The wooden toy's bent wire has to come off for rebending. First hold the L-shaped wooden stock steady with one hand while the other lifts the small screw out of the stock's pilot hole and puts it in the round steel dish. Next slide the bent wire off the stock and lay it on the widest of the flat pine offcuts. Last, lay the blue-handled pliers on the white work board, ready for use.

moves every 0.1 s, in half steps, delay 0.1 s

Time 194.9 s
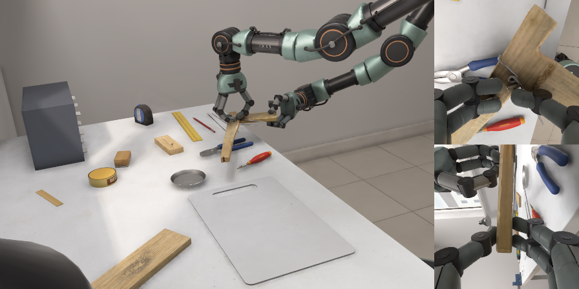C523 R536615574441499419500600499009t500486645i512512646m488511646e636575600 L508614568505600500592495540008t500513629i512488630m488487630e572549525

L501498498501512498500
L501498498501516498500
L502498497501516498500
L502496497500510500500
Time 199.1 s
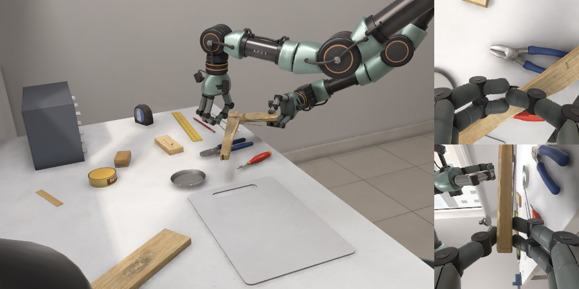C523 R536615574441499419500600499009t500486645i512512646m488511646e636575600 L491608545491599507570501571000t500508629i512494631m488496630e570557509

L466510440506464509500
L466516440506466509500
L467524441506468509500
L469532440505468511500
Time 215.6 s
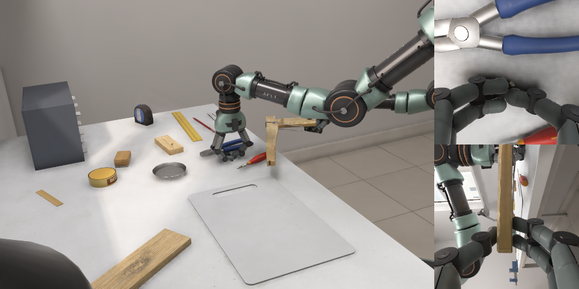C523 R565621575441499419500600499009t500486645i512512646m488511646e672610590 L503635544500600500593500536000t500507629i512494631m488494631e575586511

Lt500497497i500503498m500503498
Lt500497498
hold
Lt500499500i500501500m500501500
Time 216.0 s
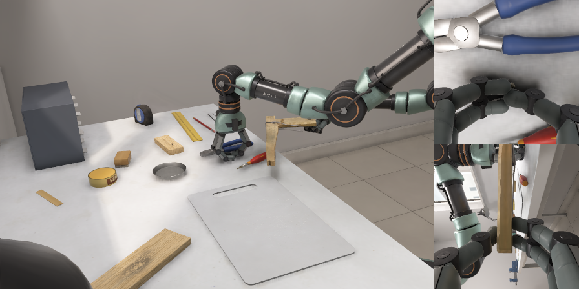C523 R565621575441499419500600499009t500486645i512512646m488511646e672610590 L503635544500600500593500536000t500506628i512496629m488496629e575586511

hold
hold
Lt500498499i500502499
hold
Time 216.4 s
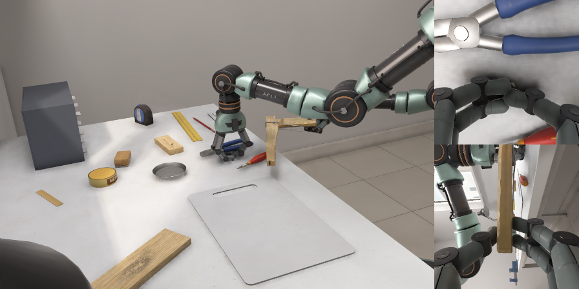C523 R565621575441499419500600499009t500486645i512512646m488511646e672610590 L503635544500600500593500536000t500506628i512496630m488496630e575586511

hold
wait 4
L501494498
L501492498
L501488498
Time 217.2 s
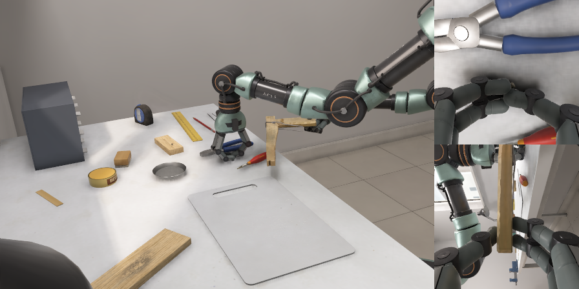C523 R565621575441499419500600499009t500486645i512512646m488511646e672610590 L503635544500600500593500536000t500506628i512496630m488496630e575586511

L503488499
L503490499
L503494499
hold
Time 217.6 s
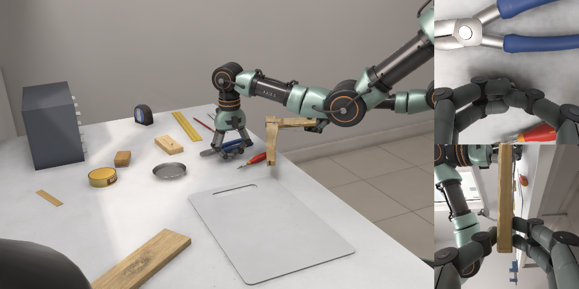C523 R565621575441499419500600499009t500486645i512512646m488511646e672610590 L503633544500600500593500536000t500506628i512496630m488496630e575586511

hold
L503494499
L501490498
L495486497502498501500
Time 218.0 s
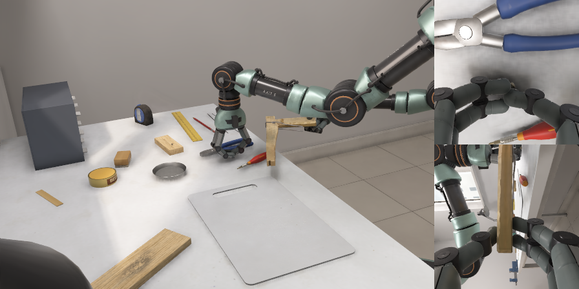C523 R565621575441499419500600499009t500486645i512512646m488511646e672610590 L503632544500600500593500536000t500506628i512496630m488496630e575586511

L485482490504496505500
L474480482505494511500
L461480476506490516500
L447482468508488520500
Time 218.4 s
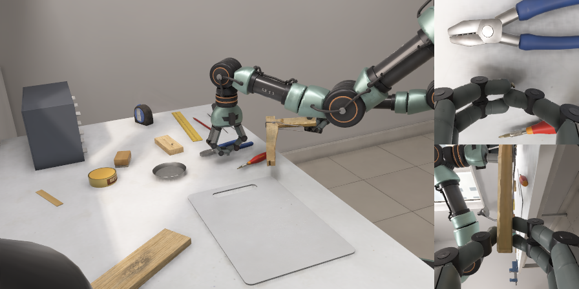C523 R565621575441499419500600499009t500486645i512512646m488511646e672610590 L498629541493600503592505540000t500506628i512496630m488496630e573586508

L436484463509486523500
L428488460509484523500
L425494461509484523500
L428496463508488520500
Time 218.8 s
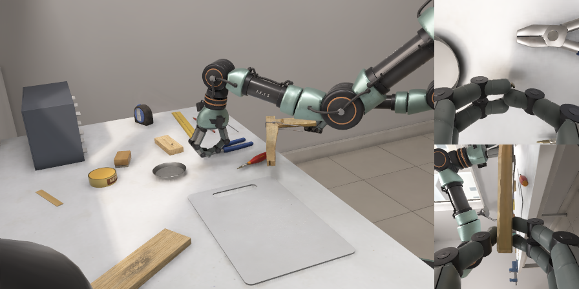C523 R565621575441499419500600499009t500486645i512512646m488511646e672610590 L483627533477597507585516550000t500506628i512496630m488496630e569584501

L429498466508490520500
L434502469508490517500
L436504473505490513500
L445506477505492511500
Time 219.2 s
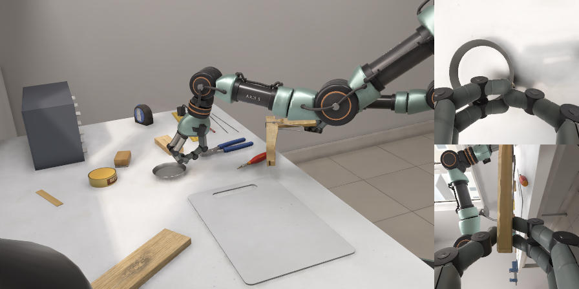C523 R565621575441499419500600499009t500486645i512512646m488511646e672610590 L468628527466594510579523557000t500506628i512496630m488496630e563579497

L453508480503494509500
L467512485502496508500
L476510489
L486510493
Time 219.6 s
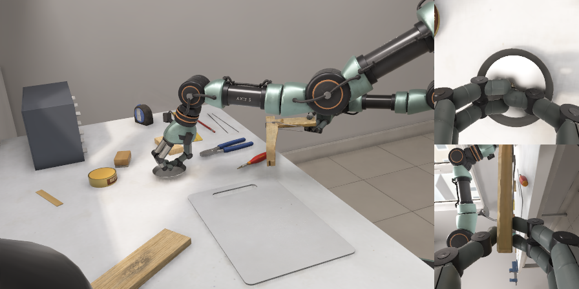C523 R565621575441499419500600499009t500486645i512512646m488511646e672610590 L459631524461592510576526560000t500506628i512496630m488496630e559573497

L492508494
hold
hold
L503496499
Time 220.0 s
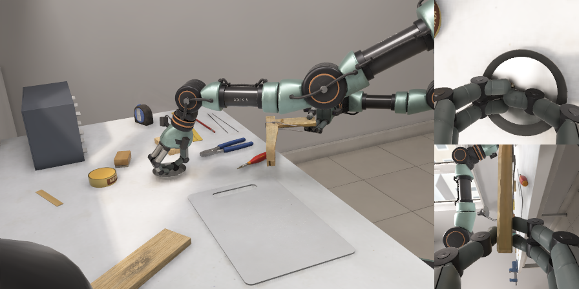C523 R565621575441499419500600499009t500486645i512512646m488511646e672610590 L458632523461591510576526560000t500506628i512496630m488496630e558571498

hold
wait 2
Lt500501500i500499500m500499500
Lt500504501i500496501m500496501
Lt500507501i500493501m500493501
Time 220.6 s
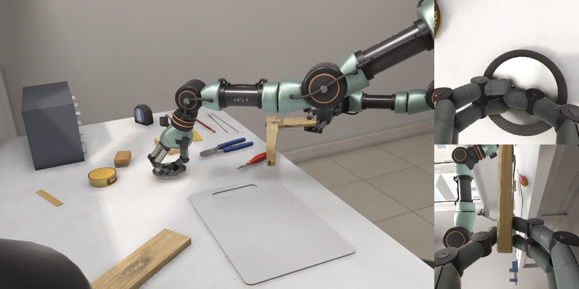C523 R565621575441499419500600499009t500486645i512512646m488511646e672610590 L458632523461591510576526560000t500507629i512495630m488494630e558571498

hold
hold
hold
hold
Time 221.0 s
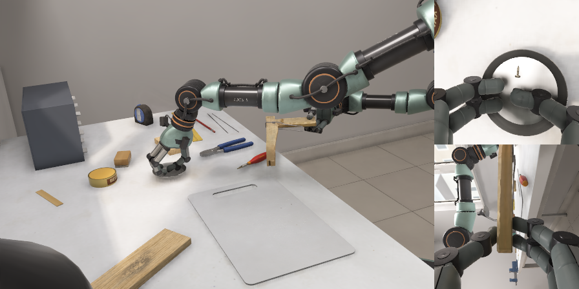C523 R565621575441499419500600499009t500486645i512512646m488511646e672610590 L458632523461591510576526560007t500513629i512489631m488489631e558571498

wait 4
L502496501
L502490501
L504484501
L510474500
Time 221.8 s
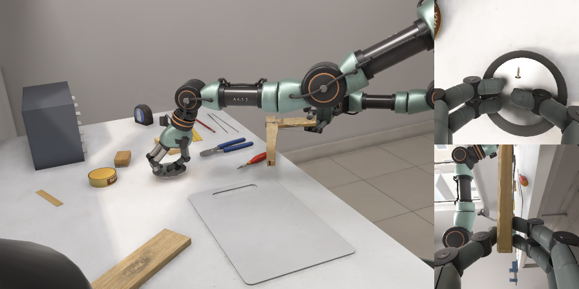C523 R565621575441499419500600499009t500486645i512512646m488511646e672610590 L457631523461591510576526560007t500513629i512489631m488489631e558571498

L512462501
L516452501
L521448502
L523450501
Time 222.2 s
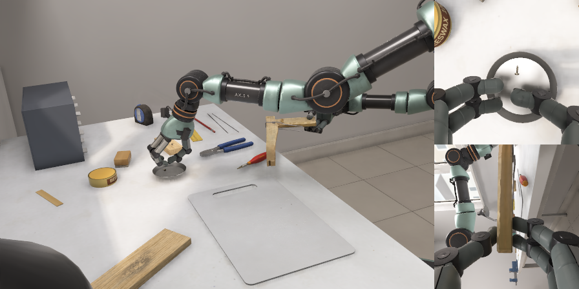C523 R565621575441499419500600499009t500486645i512512646m488511646e672610590 L460623523461591510576526560007t500513629i512489631m488489631e560575496

L521456502
L515472503
hold
hold
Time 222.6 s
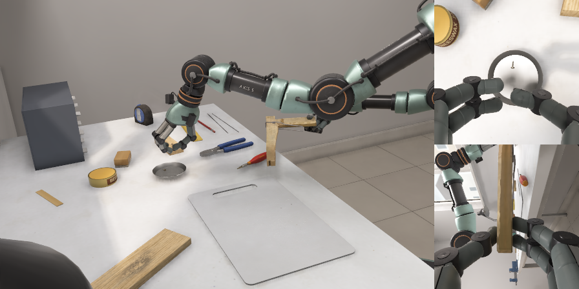C523 R565621575441499419500600499009t500486645i512512646m488511646e672610590 L463616524461591510576526560007t500513629i512489631m488489631e561577495

hold
Li500499500
Lt500507507i500493506m500493506
Lt500525516i500474516m500474516
Lt500546518i500457517m500457517
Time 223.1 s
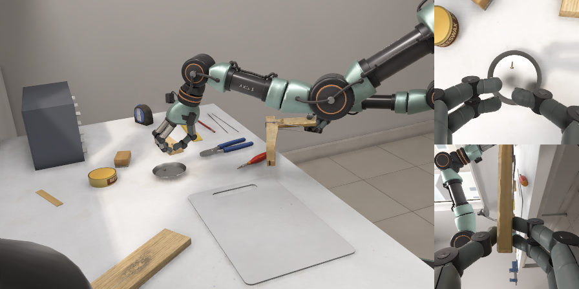C523 R565621575441499419500600499009t500486645i512512646m488511646e672610590 L463617524461591510576526560023t500520637i512481638m488481638e561577495

Lt500551510i500450510m500450510
Lt500539501
Lt500521496i500481498m500481498
Li500490497m500490497
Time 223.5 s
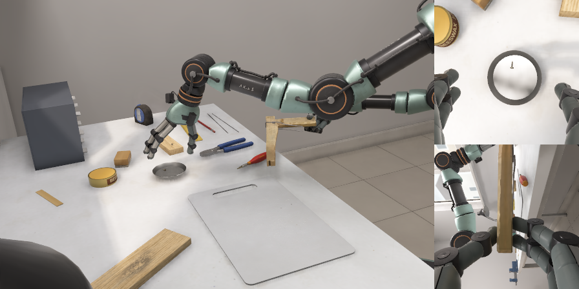C523 R565621575441499419500600499009t500486645i512512646m488511646e672610590 L463617524461591510576526560123t500572647i512432648m488432648e561577496

hold
Lt500496500i500501499m500501499
L509496501501498498500t500487500i500511500m500511500
L515494506499496497500t500486500i500512500m500512500
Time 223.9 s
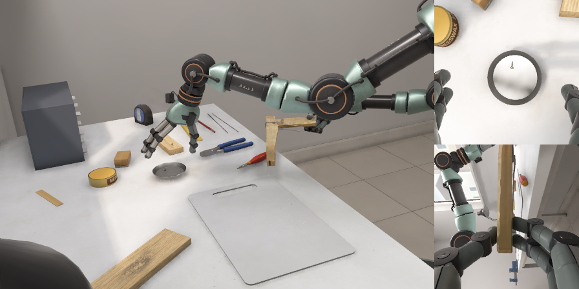C523 R565621575441499419500600499009t500486645i512512646m488511646e672610590 L463616524461592510576525560120t500569646i512432647m488432647e561577495

L526494511499492494500t500489500i500511500m500511500
L533492515498488492500t500494500i500510500m500510500
L541492518499486487500t500495500i500511500m500511500
L542490519497486486500t500496500i500511500m500511500
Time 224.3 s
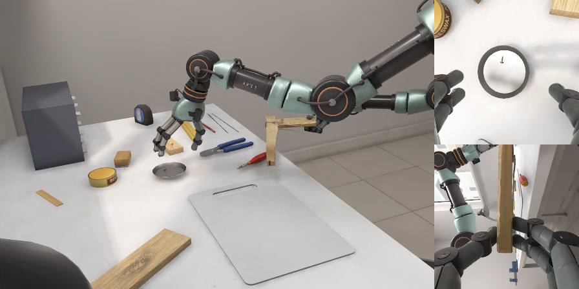C523 R565621575441499419500600499009t500486645i512512646m488511646e672610590 L470615527466594507572522566094t500557646i512446647m488446647e563578498

L542492519497486486500t500494500i500511500m500511500
L536492518498488489500t500493500i500511500m500511500
L522494510499492494500t500492500i500511500m500511500
L509496504t500491500i500511500m500511500
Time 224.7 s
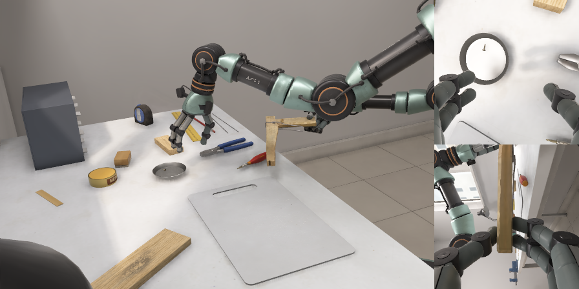C523 R565621575441499419500600499009t500486645i512512646m488511646e672610590 L477614530473596503568517571074t500550646i512459647m488459647e565579502

Lt500491500i500512500m500512500
Lt500491500i500512500m500512500
Lt500492500i500513500m500513500
R502492501 L503492499t500489499i500513499m500513499
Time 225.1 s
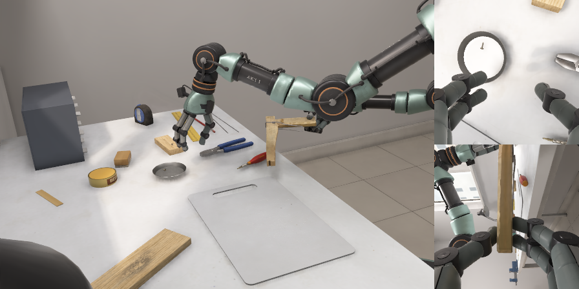C523 R565621575441499419500600499009t500486645i512512646m488511646e672610590 L477614530473596503568517571049t500539646i512473647m488473647e565579502

R502480501e496482502 L503478499t500488499i500512499m500512499e497478501
R503464499e496464502 L501462498t500488500i500506500m500506500e497460501
R503450499e497454501 L501448498500500500500t500488500i500505500m500505500e496448502
R503444499e497456501 L503444499t500488500e496450502
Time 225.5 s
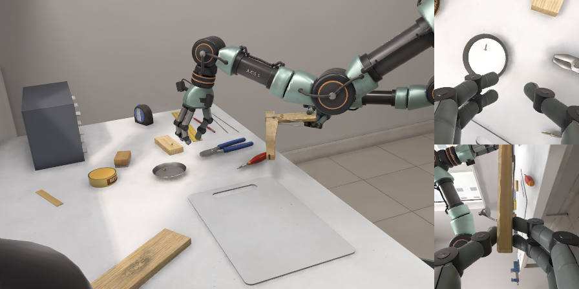C523 R565614575441499419500600499009t500486645i512512646m488511646e672604590 L477608530473596503568517571025t500525646i512483647m488483647e564573502

R501446498e497458501 L503446499t500497499i500503499m500503499e496452502
R501454498e497458501 L503454499t500492497i500508497m500508497e499454502
R503456499e496458502 L503458499t500498500i500501500m500501500e499456502
R503456499e496456502 L503456499t500496499i500502499m500502499e499454502
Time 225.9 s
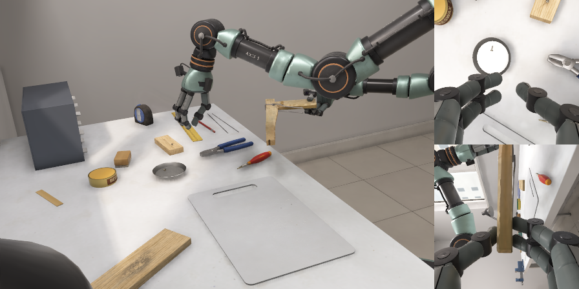C523 R565604575441499419500600499009t500486645i512512646m488511646e672595590 L477598530473596503568517571011t500517644i512489645m488489645e564564502

R503456499e496456502 L503454499t500490497i500506498m500506498e499454502
R503458499e496456502 L503458499t500499501i500497501m500497501e499454502
R502466501e495456504 L503468499t500497500i500501500m500501500e502458501
R502484501 L503484499t500504502i500495502m500495502
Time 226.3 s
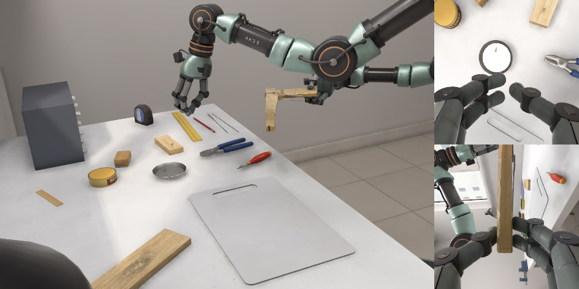C523 R565596575441499419500600499009t500486645i512512646m488511646e672586590 L477590530473596503568517571007t500513644i512489645m488489645e564555502

hold
Lt500503501i500497501m500497501
hold
hold
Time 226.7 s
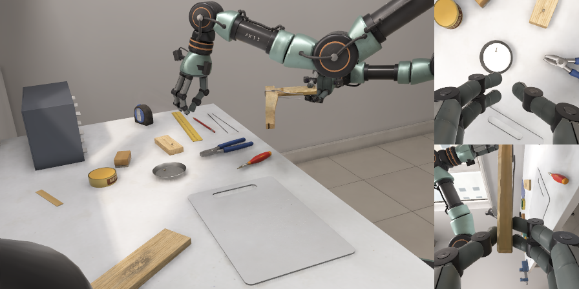C523 R565596575441499419500600499009t500486645i512512646m488511646e672585590 L477590530473596503568517571012t500515645i512486646m488486646e565554502

R498498499 L508498506500498500500
R494502498 L514500512499496497500
R487506498 L521502522499494494500
R481512499 L529502532498492492500
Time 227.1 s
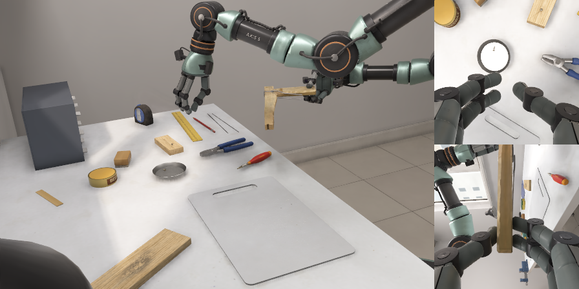C523 R563597575441499419500600499009t500486645i512512646m488511646e670585590 L479590532475597502566516573013t500516645i512486646m488486646e565554503

R474516499 L540506544498490492500
R467520499 L545508550498488489500
R460522499 L551510557499486487500
R457526499 L553508558497484486500
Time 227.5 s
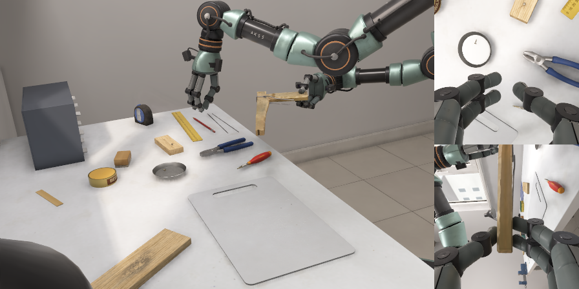C523 R556601574441499419500600499009t500486645i512512646m488511646e662584591 L487592542482598499561512578013t500516645i512486646m488486646e568554511

R452528499 L553512561497484486500
R452530499 L548512554498486489500
R453528497 L544514549500488490500
R455528498500500500500 L540516547500490490500
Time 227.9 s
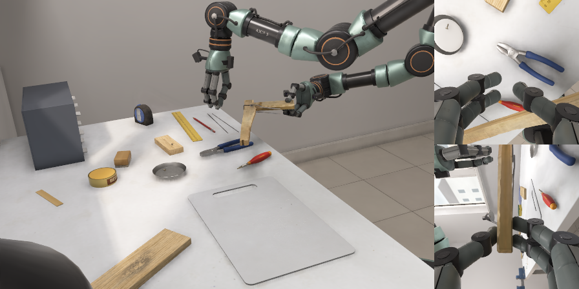C523 R546608574441498419500600498009t500486645i512512646m488511646e650582595 L497595554491600496554508584013t500516645i512486646m488486646e572553519

R461524497 L535516541498490492500
R465522498 L533518540498492492500
R471518500 L530518538499492494500
R476514500 L527518535499494494500
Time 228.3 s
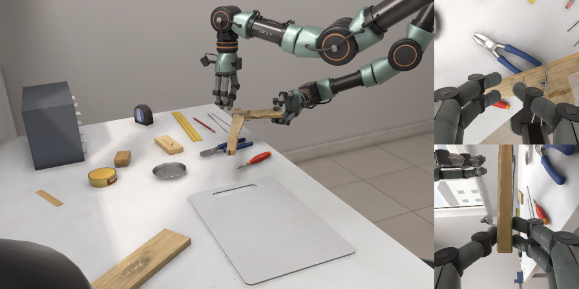C523 R538613574441498419500600498009t500486645i512512646m488511646e640577599 L504599563497600495548506587013t500516645i512486646m488486646e573551525

R487506498 L526518533499494494500
R497500498 L522516527499494494500
L522512525501494496500
L518508520
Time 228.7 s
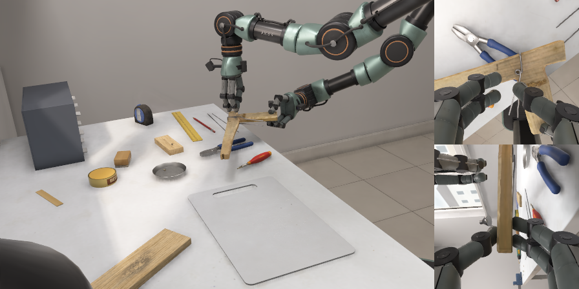C523 R536615574441499419500600498009t500486645i512512646m488511646e636575600 L508603569501600494545505589013t500516645i512486646m488486646e574548528

L512504511501498498500
hold
hold
hold
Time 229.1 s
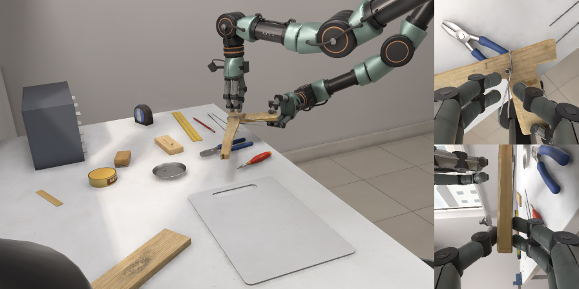C523 R536615574441499419500600499009t500486645i512512646m488511646e636575600 L510604571502600494544504590013t500516645i512486646m488486646e574548529

hold
hold
hold
R501496498
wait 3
L501506498
L501514498497500501500
L501516498
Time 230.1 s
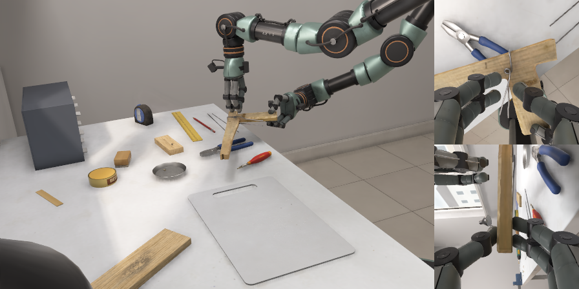C523 R536615574441499419500600499009t500486645i512512646m488511646e636575600 L509605571502600494544504590013t500516645i512486646m488486646e574547529

L501514498
L502510497
L502506497
L502502494
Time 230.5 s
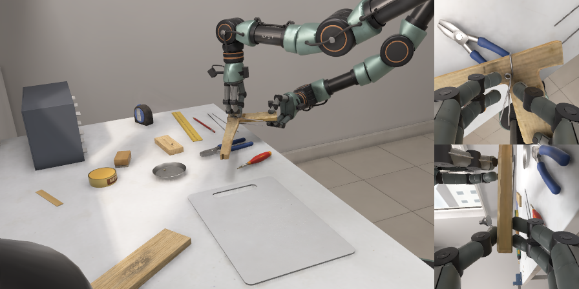C523 R536615574441499419500600499009t500486645i512512646m488511646e636575600 L509608571502600493544505590013t500516645i512486646m488486646e574547529

L501500488
L501498484
L501498484
L502498487
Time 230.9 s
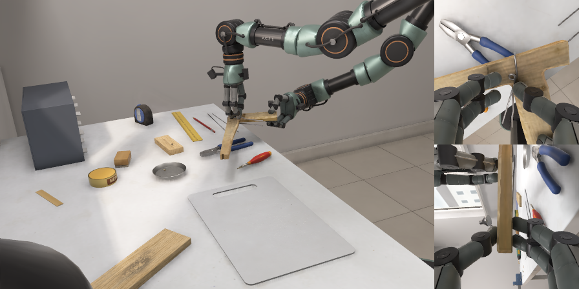C523 R536615574441499419500600499009t500486645i512512646m488511646e636575600 L509609568502600493544505590013t500516645i512486646m488486646e574549527

L502494489
L503490492
L503486495
L507488497
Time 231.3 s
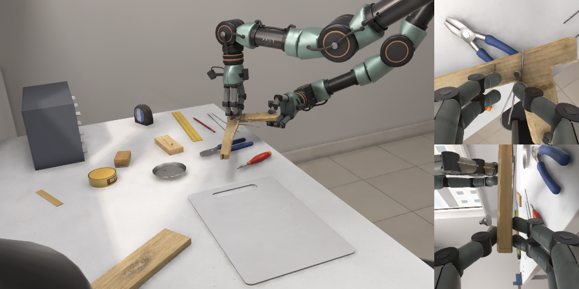C523 R536615574441499419500600499009t500486645i512512646m488511646e636575600 L509608567502600493544505590013t500516645i512486646m488486646e574550527

L511490495504502498500
L520492489508508496500
L527494482512512493500
L539498476516516491500
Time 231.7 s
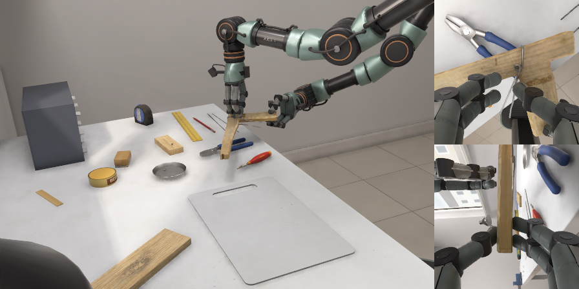C523 R536615574441499419500600499009t500486645i512512646m488511646e636575600 L511606565504600497547501588013t500516645i512486646m488486646e577555524

L542500473520518489500
L540502474517518490500
L532500478513514492500
L520500489508508496500
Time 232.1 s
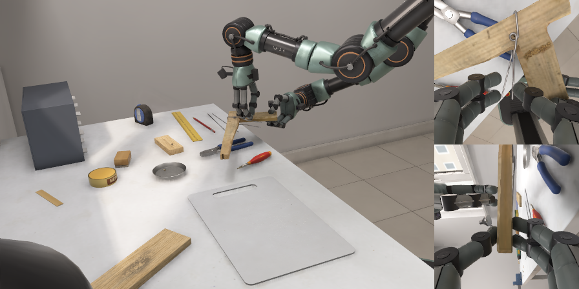C523 R536614574441499419500600499009t500486645i512512646m488511646e636575600 L519607561511599508557488581013t500516645i512486646m488486646e583564518

hold
L503498499
hold
hold
L505502506496492502500
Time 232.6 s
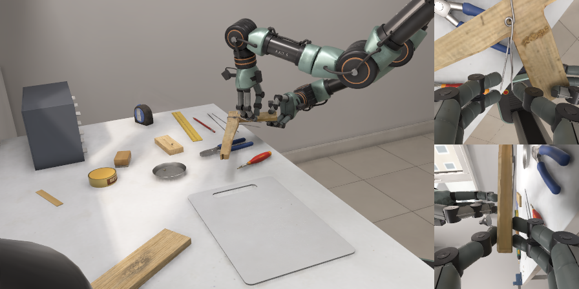C523 R536615574441499419500600499009t500486645i512512646m488511646e636575600 L521607560512599510559485579013t500516645i512486646m488486646e583565517

L509508511493486503500
L509512511493488503500
L505514503
L503514499
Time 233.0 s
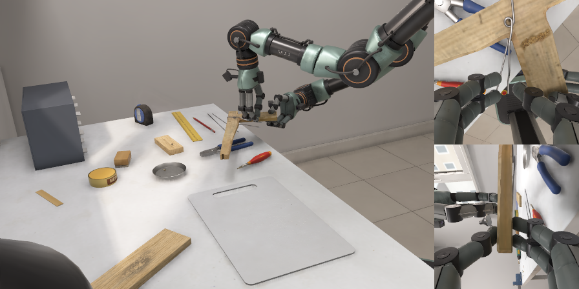C523 R536615574441499419500600499009t500486645i512512646m488511646e636575600 L522609562510599507553489584013t500516645i512486646m488486646e585565520

L501514498
L503510499
L503508499
hold
